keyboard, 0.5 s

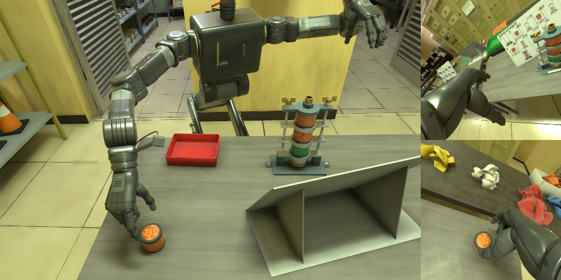R -195 533 381, 25 97 -5, -22 0 -98, 48, tips 15 4 125, 15 90 126, 6 44 75, -10 40 66, -21 39 60. L 487 317 904, 5 99 -16, -29 17 94, 96, tips 15 12 123, 21 -106 124, 4 -106 125, -13 -107 122, -28 -104 102. Base. Camera 638, -4 61 79, 100 7 0

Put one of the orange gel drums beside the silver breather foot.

R> d1 f43 w3
